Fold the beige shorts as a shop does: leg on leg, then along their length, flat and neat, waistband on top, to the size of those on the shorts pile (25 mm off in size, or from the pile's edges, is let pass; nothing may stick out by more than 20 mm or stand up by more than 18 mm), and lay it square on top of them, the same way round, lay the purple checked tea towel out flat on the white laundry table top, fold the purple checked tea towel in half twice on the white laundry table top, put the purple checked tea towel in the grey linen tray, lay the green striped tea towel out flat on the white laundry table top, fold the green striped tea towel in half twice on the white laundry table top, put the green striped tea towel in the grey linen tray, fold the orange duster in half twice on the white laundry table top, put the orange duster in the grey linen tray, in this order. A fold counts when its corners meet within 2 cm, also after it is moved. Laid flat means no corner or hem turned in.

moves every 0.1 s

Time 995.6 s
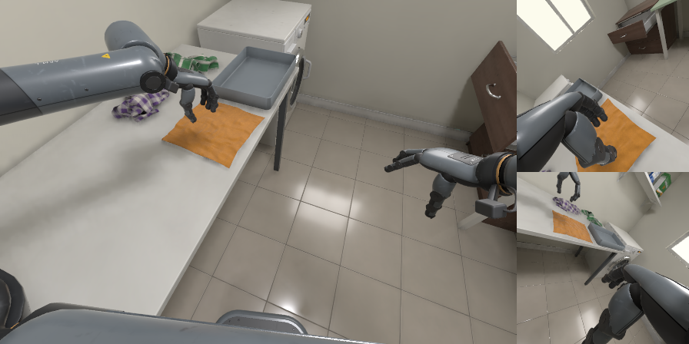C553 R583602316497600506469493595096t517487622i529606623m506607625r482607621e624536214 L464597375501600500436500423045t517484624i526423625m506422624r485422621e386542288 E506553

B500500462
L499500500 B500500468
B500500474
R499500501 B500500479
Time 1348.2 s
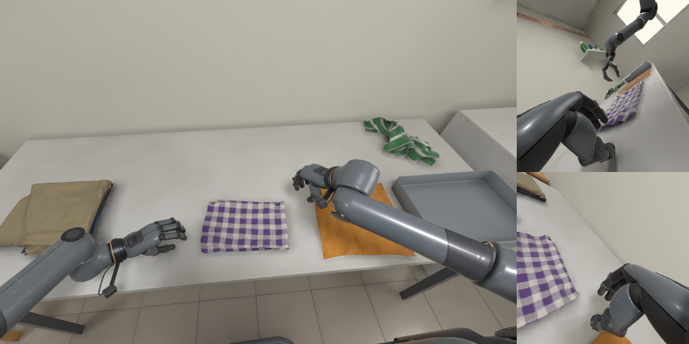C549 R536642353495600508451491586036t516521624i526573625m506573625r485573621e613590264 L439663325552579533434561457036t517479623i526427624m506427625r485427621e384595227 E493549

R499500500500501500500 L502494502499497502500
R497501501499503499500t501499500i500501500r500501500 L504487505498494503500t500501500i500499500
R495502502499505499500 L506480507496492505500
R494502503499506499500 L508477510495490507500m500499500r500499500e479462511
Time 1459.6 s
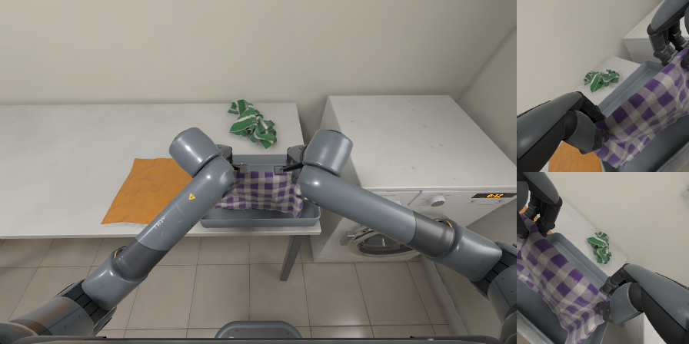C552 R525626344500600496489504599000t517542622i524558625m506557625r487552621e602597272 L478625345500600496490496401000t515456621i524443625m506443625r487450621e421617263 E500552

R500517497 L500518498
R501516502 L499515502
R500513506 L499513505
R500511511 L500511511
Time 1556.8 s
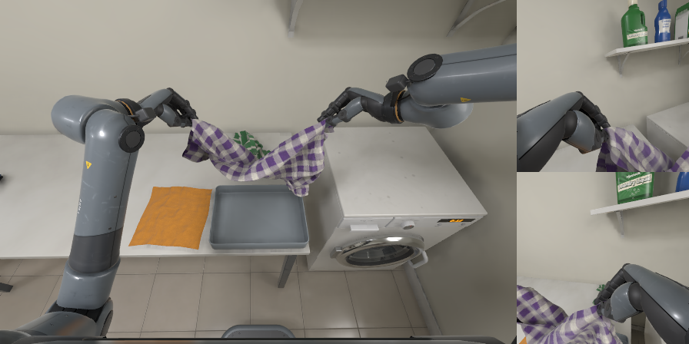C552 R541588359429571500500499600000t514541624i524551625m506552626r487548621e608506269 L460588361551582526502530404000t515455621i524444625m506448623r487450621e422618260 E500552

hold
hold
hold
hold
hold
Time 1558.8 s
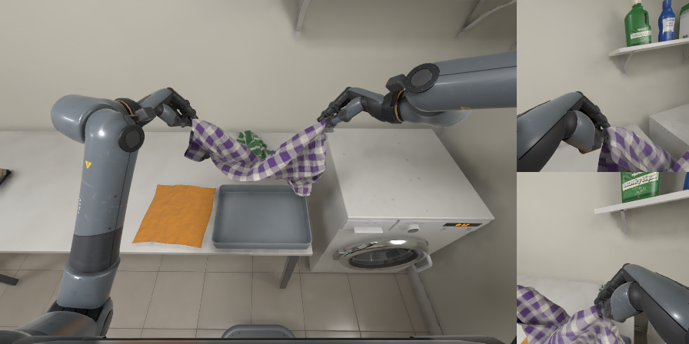C552 R541588359429571500500499600000t514541624i524551625m506552626r487548621e609506267 L460588361551582526502530404000t515455621i524444625m506448623r487450621e421618261 E500552

R498499500500499500500 L497500500 B500500533
B500500539
R499500500 B500500545
R499500500 B500500551
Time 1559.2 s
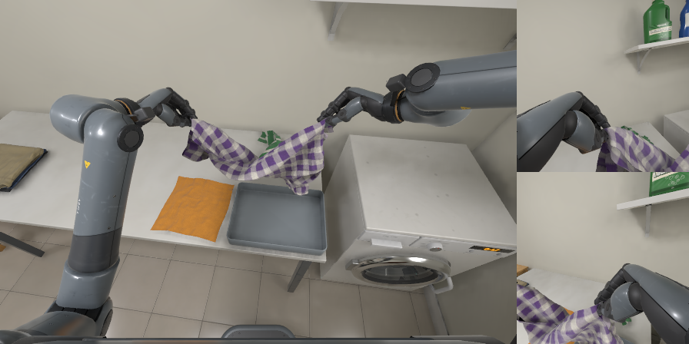C552 R541588359429571500499500600000t514541624i524551625m506552626r487548621e610507266 L459588361551582526502530404000t515455621i524444625m506448623r487450621e422618261 E500552

B500500556
L499500499 B500500562
B500500566
R498499500 B500500572
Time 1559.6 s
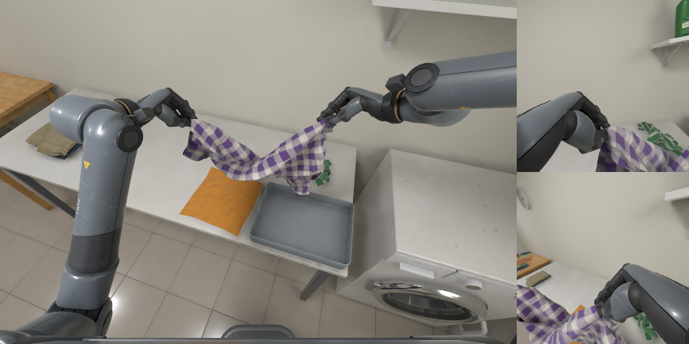C552 R540588359429571500499500600000t514541624i524550625m506552626r487548621e610507265 L459588361551582526502529404000t515455621i524444625m506448623r487450621e422618261 E500552

B500500575
B500500578
L499499499 B500500580
B500500582
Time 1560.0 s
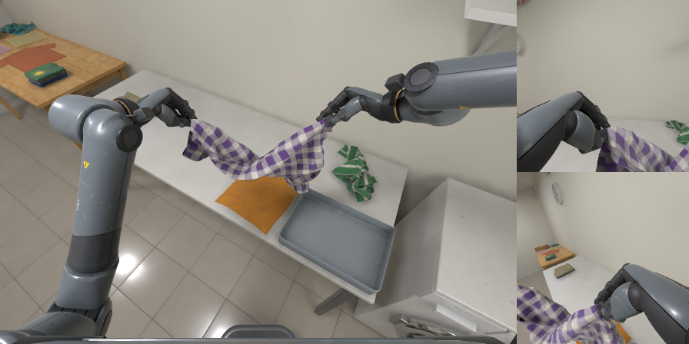C552 R540588359429571500499500600000t514541624i524550625m506552626r487548621e610507265 L459588361551582526502529404000t515456621i524443625m506448623r487450621e422618262 E500552

B500500583
B500500584
B500500584
B500500583
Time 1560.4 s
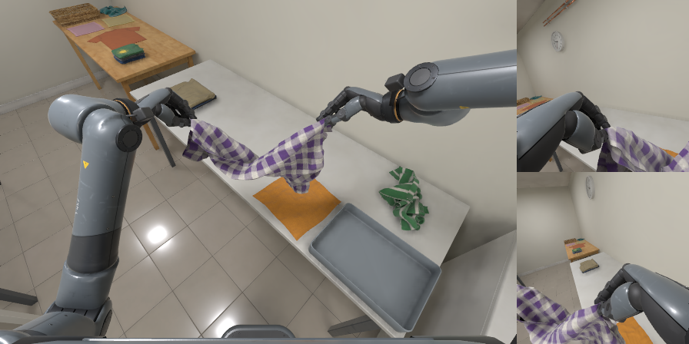C552 R540588359429571500499500600000t514542624i524550625m506553626r487548621e609507268 L459588361551582526502529404000t515456621i524443625m506448623r487450621e421618259 E500552

B500500581
B500500580
B500500576
B500500572
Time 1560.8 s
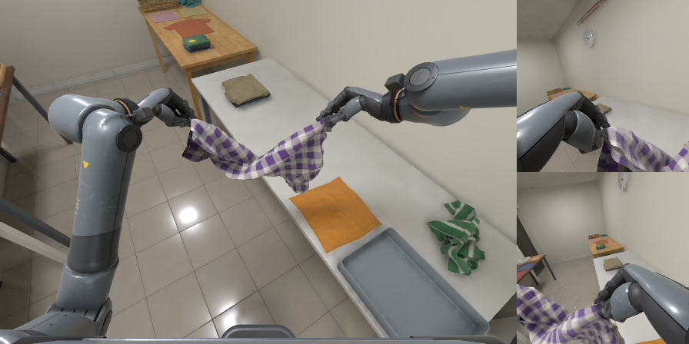C552 R540588359429571500499500600000t514542624i524550625m506553626r487548621e610507265 L459588361551582526502529404000t515456621i524443625m506448623r487450621e422618261 E500552

B500500567
R501500499 B500500564
B500500558
L501500500 B500500553
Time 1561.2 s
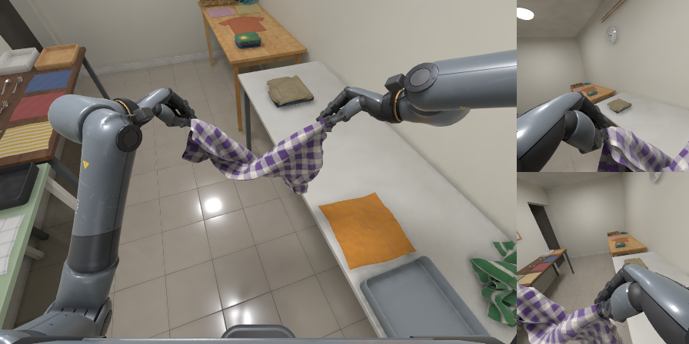C552 R540588359429571500499500600000t514542624i524550625m506553626r487548621e609507268 L459588361551582526502530404000t515456621i524443625m506448623r487450621e421618259 E500552

B500500547
B500500540
L501499499 B500500533
R502500499 B500500526
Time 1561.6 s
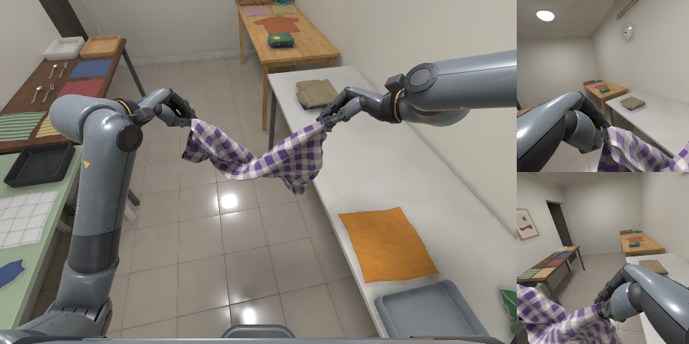C552 R540588359429571500499500600000t514542624i524550625m506553626r487548621e609507267 L459588361552582526502530404000t515456621i524443625m506448623r487450621e422618260 E500552

L502500500 B500500520
L502500500 B500500512
R502499500 B500500505
B502500500
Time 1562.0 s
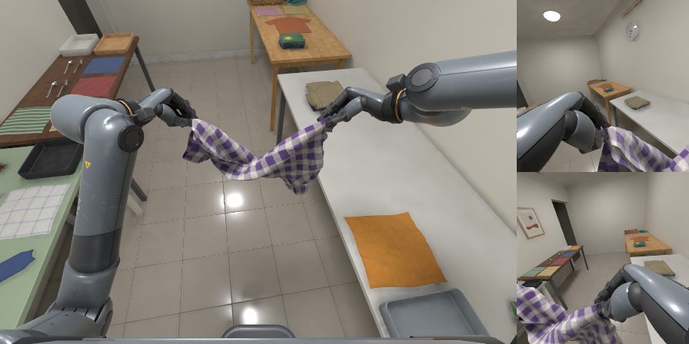C552 R541588359429571500499499600000t514542624i524550625m506553626r487548621e609507268 L460588361551582526502530404000t515456621i524443625m506448623r487450621e422618260 E500552

B506500499
B511500499
B516500500
R499502503 B521500500
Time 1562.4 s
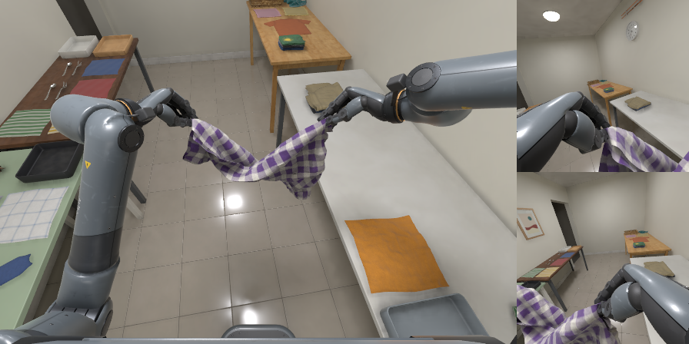C552 R541588359429571500499499600000t514542624i524550625m506553626r487548621e609507268 L460588361551582527502530405000t515456621i524443625m506448623r487450621e421618259 E500552

B526500500
B530500500
B534500500
B538500500
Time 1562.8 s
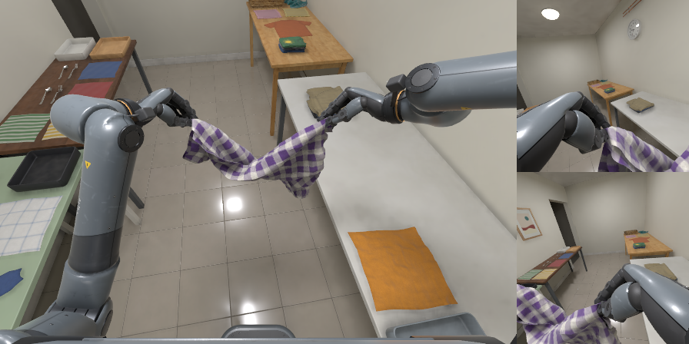C552 R541588359429571500499499600000t514542624i524550625m506553626r487548621e609507267 L460588361551582527502530405000t515456621i524443625m506448623r487450621e421618258 E500552

B541500500
B545500500
B550500500
B553500500
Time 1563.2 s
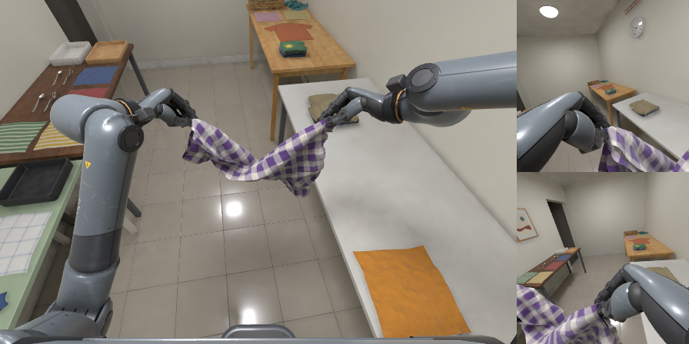C552 R541588359429571500499499600000t514542624i524550625m506553626r487548621e609507266 L460588361551582527502530405000t515456621i524443625m506448623r487450621e421618257 E500552

B555500499
B559500499
B561500500
B563500500
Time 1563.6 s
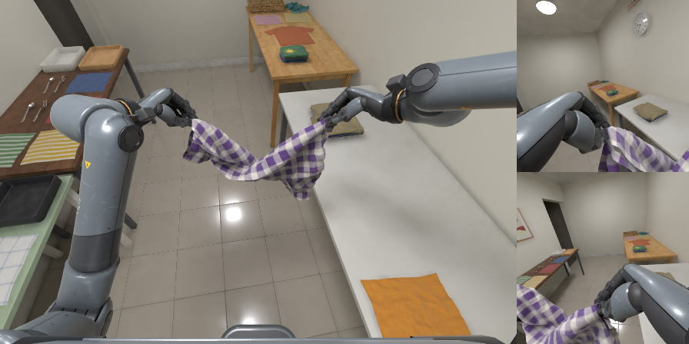C552 R541588359429571500499499600000t514542624i524550625m506553626r487548621e609507265 L460588361551582527502530405000t515456621i524443625m506448623r487450621e421618256 E500552

B565500500
B566500500
R500500501 B567500500
B568500499
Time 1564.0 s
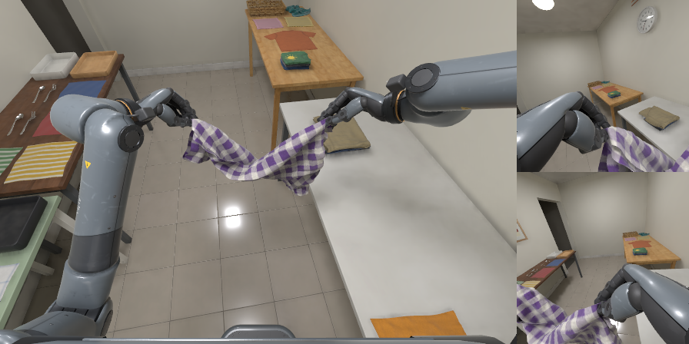C552 R541588359429571500499500600000t514542624i524550625m506553626r487548621e609507264 L460588361551582526502529404000t515456621i524443625m506448623r487450621e421618256 E500552

B569500499
B569500500
B570500500
B570500500
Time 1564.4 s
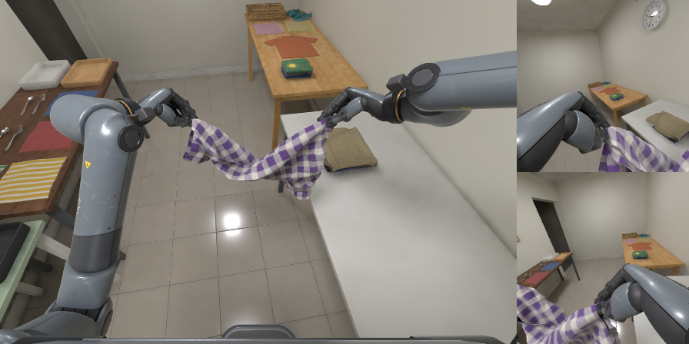C552 R541588359429571500499499600000t514542624i524550625m506553626r487548621e609507265 L460588361551582527502530405000t515456621i524443625m506448623r487450621e421618256 E500552

B567500500
B566500500
B565500499
B564500499
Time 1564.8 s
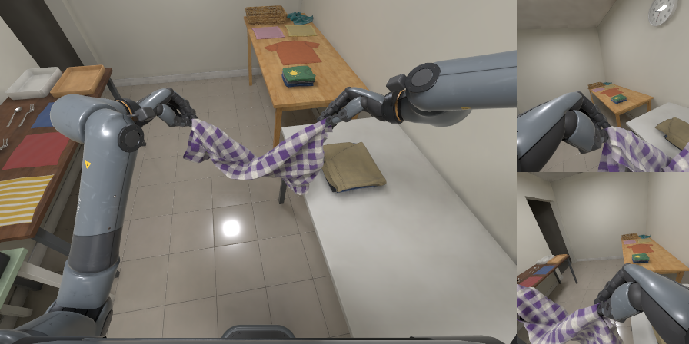C552 R541588359429571500499500600000t514542624i524550625m506553626r487548621e609507264 L460588361551582526502529404000t515456621i524443625m506448623r487450621e421618256 E500552

B562500500
B559500500
B556500500
B554500500
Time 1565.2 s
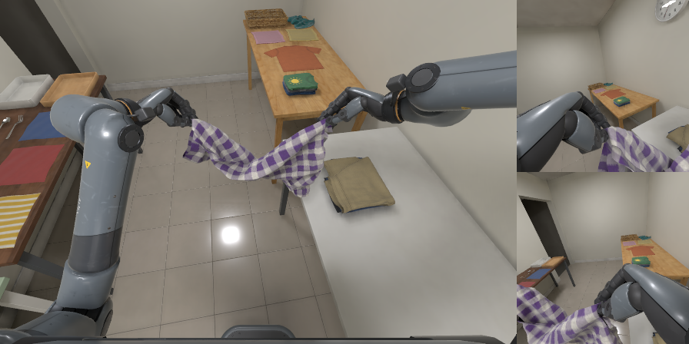C552 R541588359429571500499500600000t514542624i524550625m506553626r487548621e609507268 L460588361551582526502529404000t515456621i524443625m506448623r487450621e421618259 E500552

B550500500
B547500500
B543500500
B540500499
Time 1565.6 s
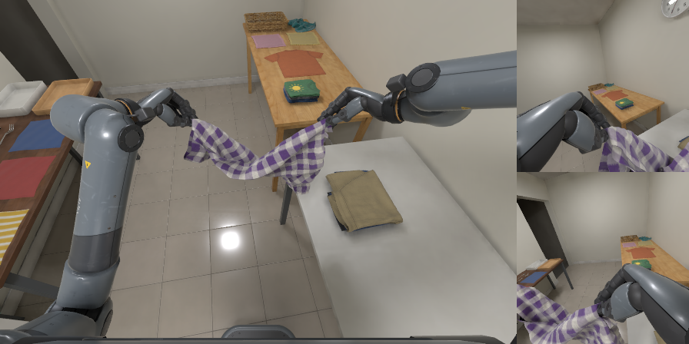C552 R541588359429571500499500600000t514542624i524550625m506553626r487548621e609507268 L460588361551582526502529404000t515456621i524443625m506448623r487450621e421618259 E500552

B535500499
B531500500
B527500500
B522500500
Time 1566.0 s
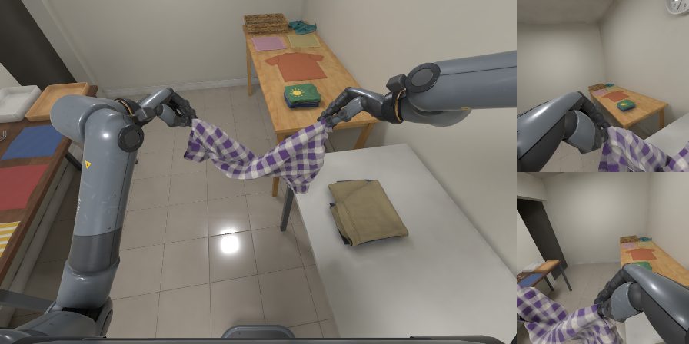C552 R541588359429571500499500600000t514542624i524550625m506553626r487548621e609507266 L460588361551582526502529404000t515456621i524443625m506448623r487450621e421618258 E500552

B517500500
B513500500
B508500500
hold
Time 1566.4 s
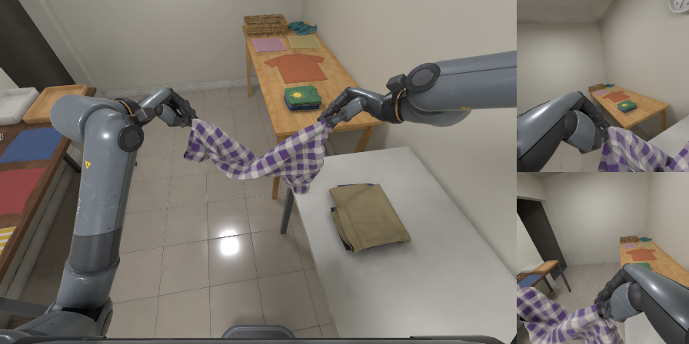C552 R541588359429571500499500600000t514542624i524550625m506553626r487548621e609507268 L460588361551582526502529404000t515456621i524443625m506448623r487450621e421618259 E500552

B500500497
B500500491
B500500482
B500500474
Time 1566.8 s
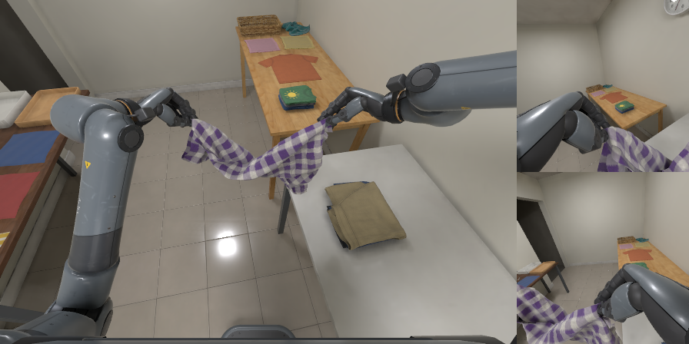C552 R541588359429571500499499600000t514542624i524550625m506553626r487548621e609507270 L460588361552582527502530405000t515456621i524443625m506448623r487450621e421618259 E500552

R502501501 L503500502 B500500466
B500500460
R502500499500501500500 B500500454
B500500448
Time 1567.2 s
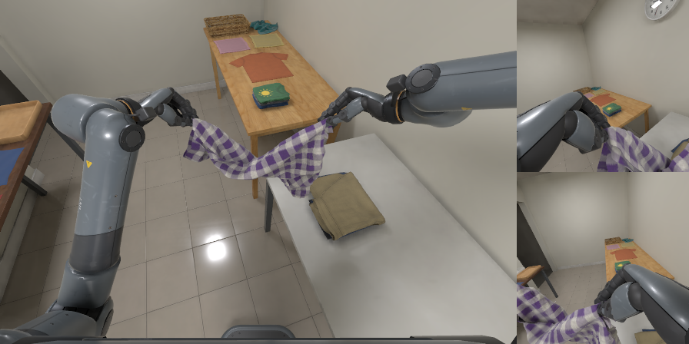C552 R541588359429571500500500600000t514542624i524550625m506553626r487548621e608507270 L460588361551582526502529404000t515456621i524443625m506448623r487450621e421618258 E500552

B500500443
R500499499 B500500438
L501500500 B500500433
B500500429
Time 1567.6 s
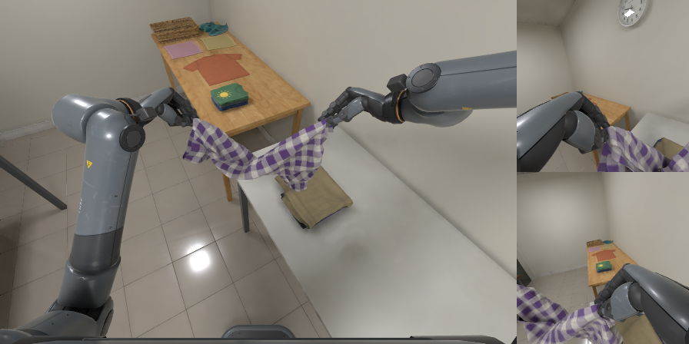C552 R541588359429571500500500600000t514542624i524550625m506552626r487548621e608506271 L460588361551582526502529404000t515455621i524443625m506448623r487450621e421618258 E500552

B500500425
R501500499 B500500421
B500500418
B500500417
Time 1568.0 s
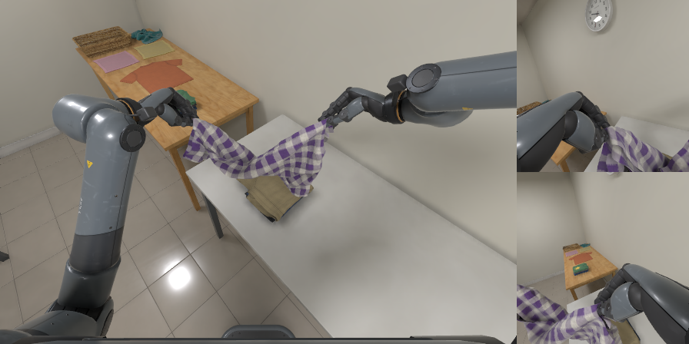C552 R541588359429571500500500600000t515542624i524550625m506552626r487548621e607506271 L460588361551582526502529404000t515455621i524443625m506448623r487450621e420618257 E500552

B500500417
B500500416
B500500417
B500500419
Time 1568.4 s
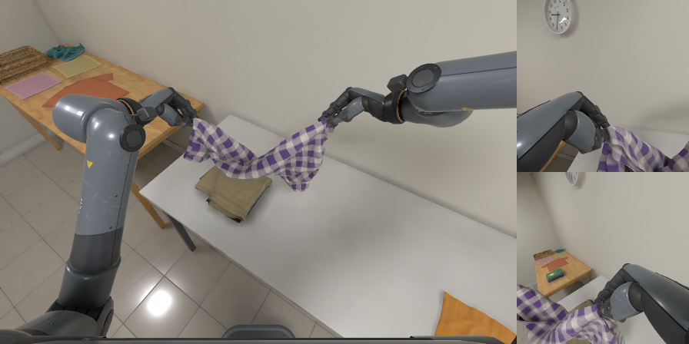C552 R541588359429571500500500600000t515542624i524550625m506552626r487548621e607506271 L460588361551582526502529404000t515455621i524443625m506448623r487450621e420618257 E500552

B500500420
B500500423
B500500425
B500500430
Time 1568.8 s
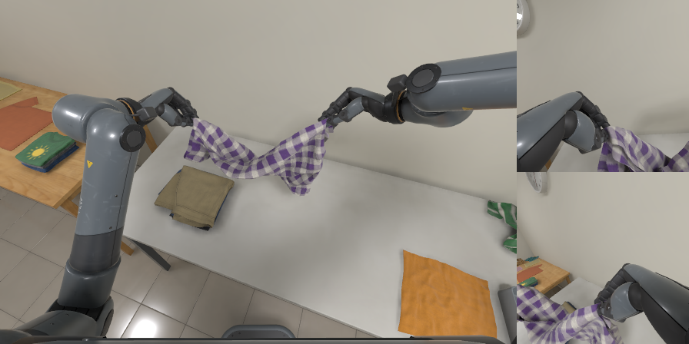C552 R541588359429571500500500600000t515542624i524550625m506552626r487548621e607507271 L460588361551582526502529404000t514455621i524443625m506448623r487450621e420618258 E500552

B500500435
B500500439
B500500444
B500500450
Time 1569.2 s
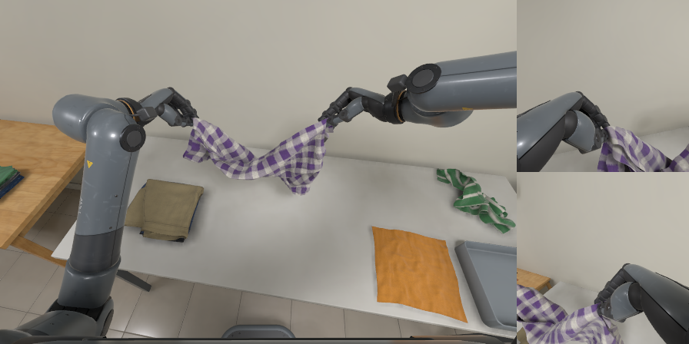C552 R541588359429571500500499600000t515542624i524550625m506552626r487548621e608507270 L460588361551582526502529404000t514455621i524444625m506448623r487450621e421618258 E500552

R499499500 B500500457
L499500499 B500500464
L498500499 B500500471
R498500500 B500500478
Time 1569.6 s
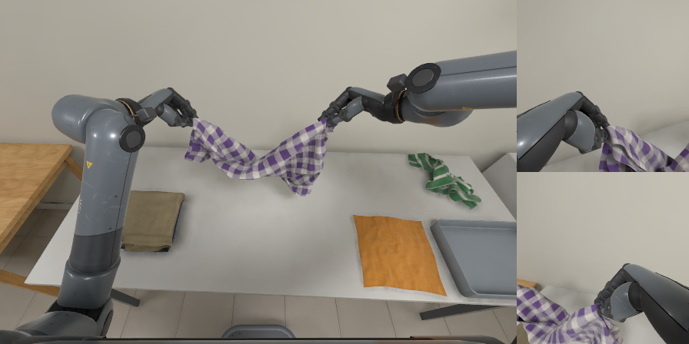C552 R541588359429571500500499600000t515541624i524550625m506552626r487548621e608506269 L460588361551582526502530404000t514455621i524444625m506448623r487450621e421618259 E500552

B500500486
R498500500 L498500500 B500500493
hold
hold
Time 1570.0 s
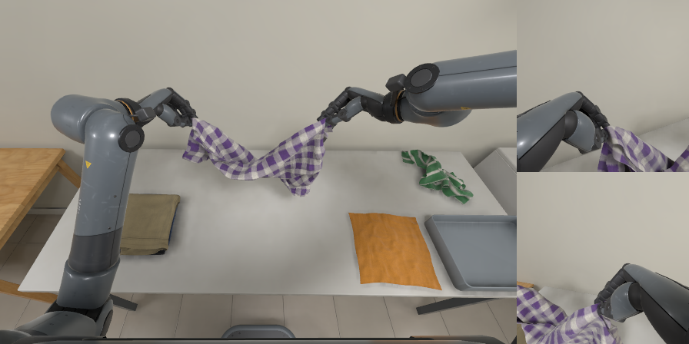C552 R541588359429571500500499600000t515541624i524550625m506552626r487548621e609506268 L460588361551582526502530404000t514455621i524444625m506448623r487450621e421618260 E500552

hold
hold
hold
hold
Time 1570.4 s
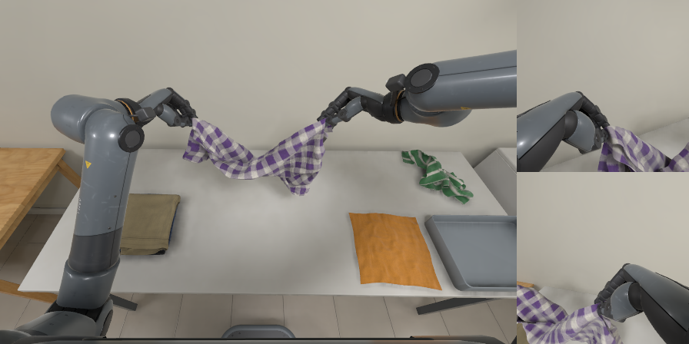C552 R541588359429571500500499600000t515541624i524550625m506552626r487548621e609506268 L460588361551582526502530404000t514455621i524444625m506448623r487450621e421618260 E500552

hold
hold
hold
hold
